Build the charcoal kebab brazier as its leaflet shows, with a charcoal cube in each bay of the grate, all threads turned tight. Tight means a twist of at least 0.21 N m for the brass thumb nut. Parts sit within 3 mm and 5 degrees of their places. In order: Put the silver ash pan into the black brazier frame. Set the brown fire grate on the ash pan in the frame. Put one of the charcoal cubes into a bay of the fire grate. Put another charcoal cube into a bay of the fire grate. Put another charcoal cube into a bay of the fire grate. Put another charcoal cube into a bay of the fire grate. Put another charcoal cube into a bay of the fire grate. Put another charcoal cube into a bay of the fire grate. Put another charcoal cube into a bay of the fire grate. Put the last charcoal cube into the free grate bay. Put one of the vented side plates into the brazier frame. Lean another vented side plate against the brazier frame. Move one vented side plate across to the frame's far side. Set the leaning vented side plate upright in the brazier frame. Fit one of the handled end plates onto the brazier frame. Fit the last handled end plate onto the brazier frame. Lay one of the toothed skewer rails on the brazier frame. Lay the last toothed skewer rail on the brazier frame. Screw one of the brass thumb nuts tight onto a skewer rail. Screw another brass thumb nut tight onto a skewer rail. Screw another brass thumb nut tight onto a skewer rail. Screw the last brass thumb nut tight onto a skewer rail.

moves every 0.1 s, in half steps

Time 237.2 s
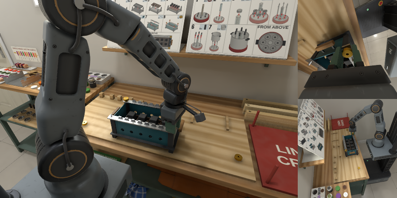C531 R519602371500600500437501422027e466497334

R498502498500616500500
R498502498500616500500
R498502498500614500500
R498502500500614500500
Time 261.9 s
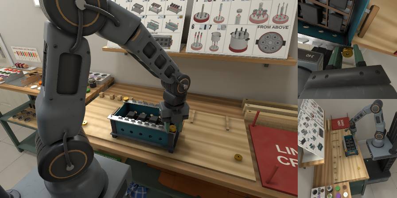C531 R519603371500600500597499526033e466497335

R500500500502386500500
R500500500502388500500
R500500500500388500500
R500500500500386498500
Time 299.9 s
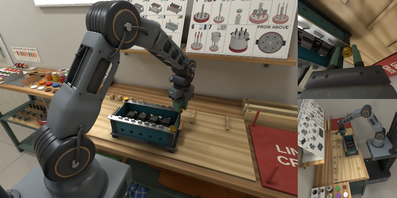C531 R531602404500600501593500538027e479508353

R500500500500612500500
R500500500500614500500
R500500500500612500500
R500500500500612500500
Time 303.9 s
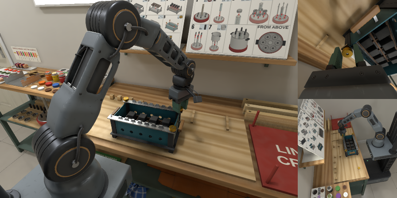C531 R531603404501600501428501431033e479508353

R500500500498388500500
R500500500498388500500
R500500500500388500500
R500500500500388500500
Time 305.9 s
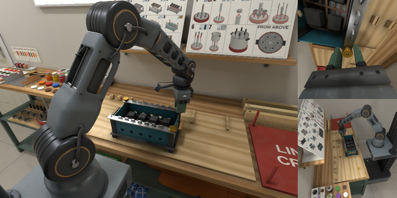C531 R531603405500600501494499600033e479508353

R500500500500396500500
R500500500500434500500
hold
R500500500500496500500
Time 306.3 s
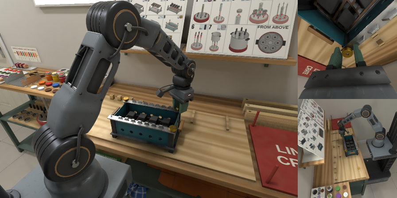C531 R531603404500600501446500584033e479508353

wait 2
R500500500500502500483
R500500500500504500500
R500500500500512500500
R500498500500526500500
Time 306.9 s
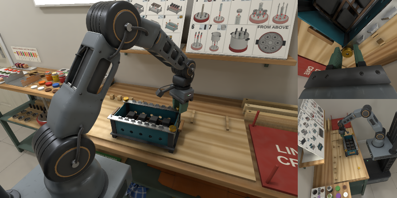C531 R531603405500600501450500586033e479508353

R500500500500556500500
R500500500500584500500
R500500500500600500500
R500500500500602500500
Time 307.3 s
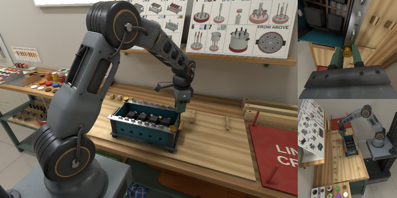C531 R531603404500600501502499600027e479508353

R500500500500602500500
R500500500500604500500
R500500500500604500500
R500500500500602500500
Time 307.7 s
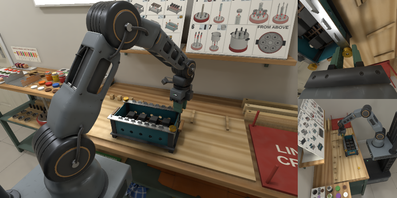C531 R531603405500600501570499571027e480508353

R500500500500602500500
R500500500500602500500
R500500500500604500500
R500500500500602500500
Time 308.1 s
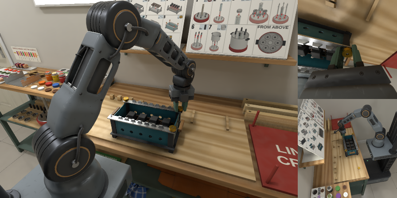C531 R531603405500600501600500503027e480508353

R500500500500602500500
R500500500500602500500
R500500500500604500500
R498500500500604500500
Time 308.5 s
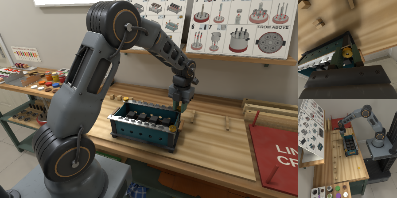C531 R531603405500600501575500434027e480508353

R498500500500604500500
R498500500500598500500
R498500500500576500500
R498500500500556500500
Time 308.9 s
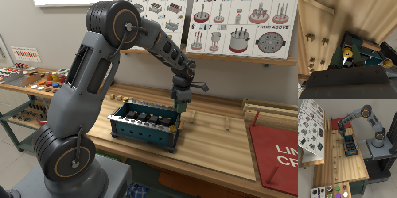C531 R531603404501600501516501401027e479508353

R498500500500546500500
R498500500500544500500
R498500500500542500500
R498500500500542500500
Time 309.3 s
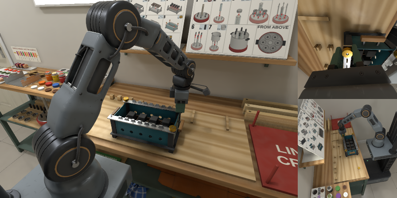C531 R531603404501600501484501401027e479508353

R498500500500542500500
R498500500500542500500
R498500500500544500500
R500500500500542500500
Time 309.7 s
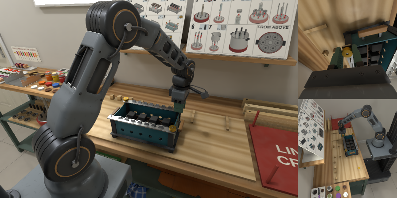C531 R531603405501600501455501411028e479508353

R500500500500532500500
R500500500500522500500
R500500500500516500500
R500500500500516500500
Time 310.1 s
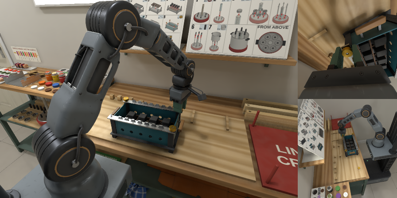C531 R531603405501600501440501420027e479508353

R500500500500516500500
R500500500500516500500
R500500500500526500500
R500500498500536500500
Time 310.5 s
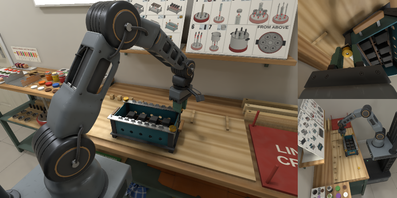C531 R531603405501600501431501428027e479508353

R500500498500542500500
R500500498500542500500
R500500500500542500500
R500500500500542500500
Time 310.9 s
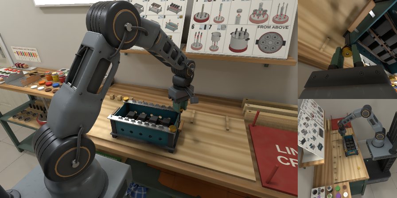C531 R531603405501600501411501454026e479508353

R500500500500490500500
hold
hold
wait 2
R500500500500498500519
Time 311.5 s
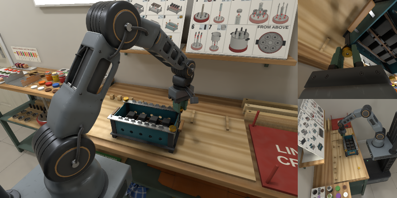C531 R531603405501600501413501451025e479508353

hold
hold
hold
hold
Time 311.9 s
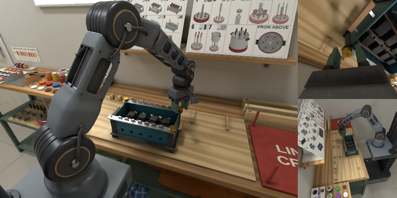C531 R531603405501600501413501450044e479508353

hold
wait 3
R500498500
R500492500
R500476500
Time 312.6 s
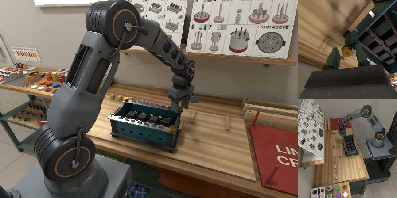C531 R531602405501600500413501450044e479508353

R496456500500498500500
R486436501500494500500
R474428502500490500500
R460436505500488500500
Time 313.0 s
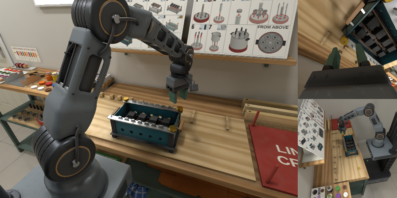C531 R527588405501600501416501446044e474504349

R446452506500484500500
R431470509500476500500
R418484508500468500500
R418496508500466502500
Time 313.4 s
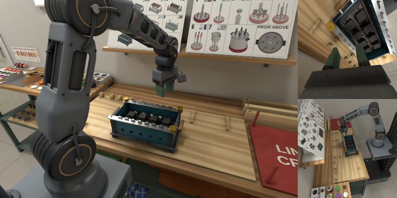C531 R511583406501600501428502431044e465499344

R423506510500464502500
R427512510500462500500
R428516508500462500500
R430518508500462500500
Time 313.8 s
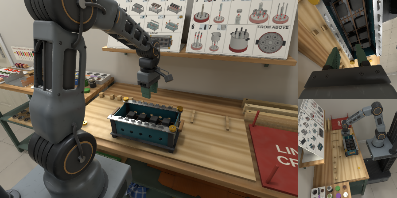C531 R498585408501600501447502415044e459497342

R430522508500462502500
R430524508500462502500
R430524508500462500500
R432524507500462500500
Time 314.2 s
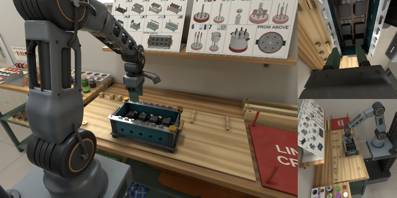C531 R481590410501600501476502403044e455496341

R430524508500462502500
R430524508500464502500
R433524509500464500500
R433524509500462500500
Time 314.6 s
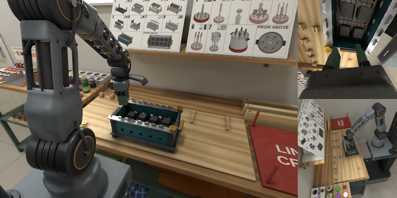C531 R466596412501600501504501400044e452497343

R430524508500462502500
R430524508500462502500
R432524507500462500500
R432524507500462500500
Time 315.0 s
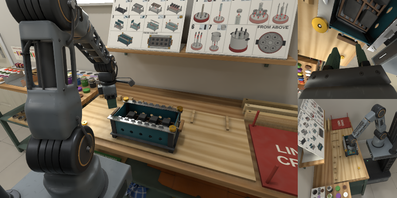C531 R451601413500600501532501405044e448497346

R430524508500462502500
R432522507500464502500
R430524508500462500500
R430524508500462500500
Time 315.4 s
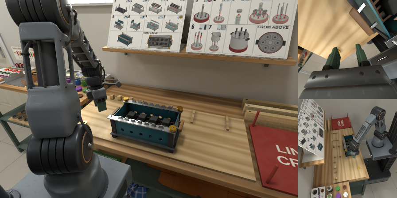C531 R436606414500600501557501418044e444499350

R430526508500462500500
R431528509500462502500
R429534510500464502500
R423544510500468500500
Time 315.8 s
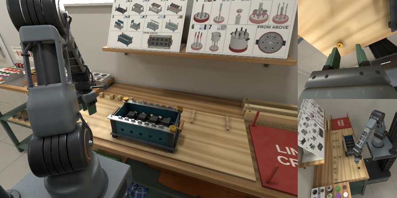C531 R420613416500600501577501436044e438502357

R424550508500476500500
R448548504500486502500
R474538502500494502500
R492520503
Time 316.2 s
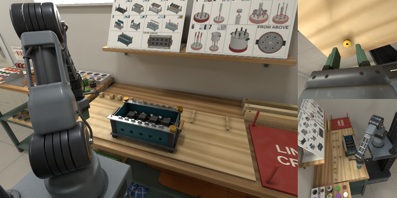C531 R411622417499600501583501444044e431508364

hold
hold
hold
hold
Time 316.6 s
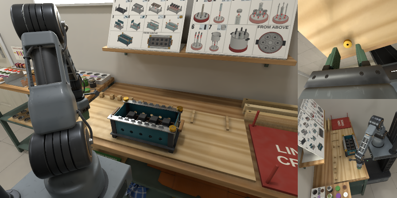C531 R411622417499600501583501444044e431508364

R500512500
R502526498500502500500
R502536498
R500538500
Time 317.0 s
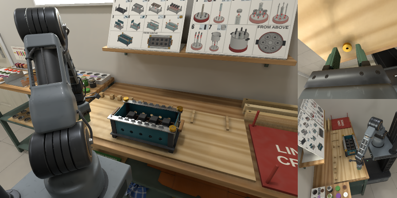C531 R411628417499600501582501443044e430510367

R500532500
R500524500
R500512500
R500504500
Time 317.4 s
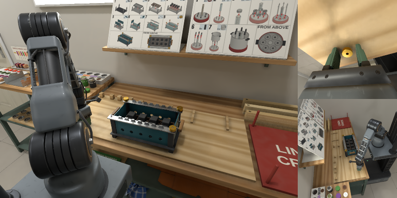C531 R411632417499600501582501443044e429513370

hold
hold
R500500500500500500472
hold
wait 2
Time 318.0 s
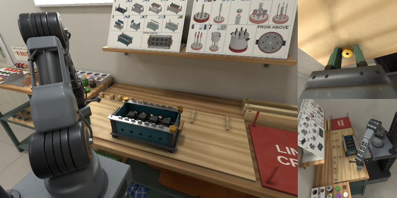C531 R411632417499600501582501443032e429513370

hold
hold
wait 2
R502492500
R504476498
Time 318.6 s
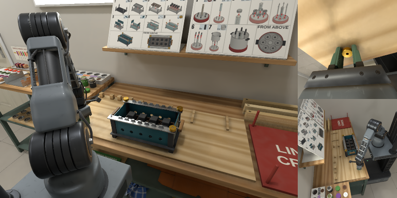C531 R411632417499600501582501443026e429513370

R511456493500494500500
R523440488500484500500
R535436483500474500500
R540442479500468498500
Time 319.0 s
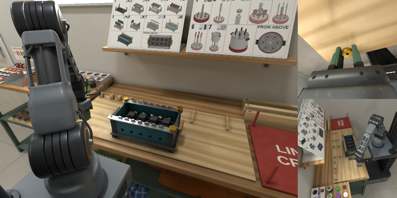C531 R414622415499600501587501450026e433506362

R544452476500464498500
R546458476498464500500
R548462476498464500500
R548464474500464500500
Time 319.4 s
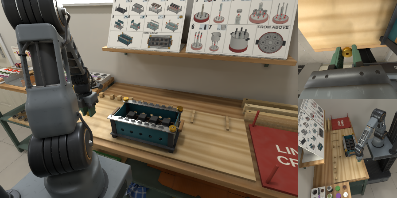C531 R425611410499600501597501477026e439500352

R548468472500464498500
R550468474500462498500
R550468474500462500500
R550468474500464500500
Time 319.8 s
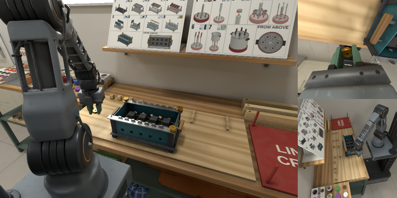C531 R436604404499600501600501505026e444496342

R550468474500464498500
R550468474500464498500
R552470474500466500500
R554470472498468500500
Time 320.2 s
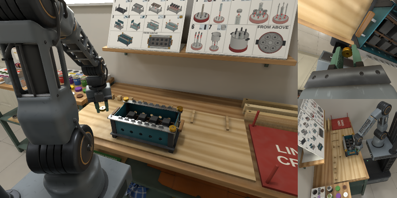C531 R447597398499600501595500531026e447494332

R548480474498474498500
R535498481500486498500
R519508490
R510506497500498500500
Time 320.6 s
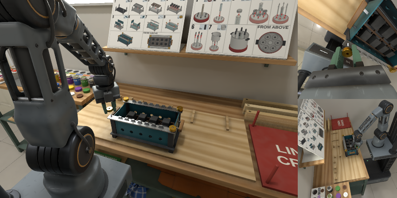C531 R455596394500600501591500542026e447494327

R502500500
hold
hold
R500502500
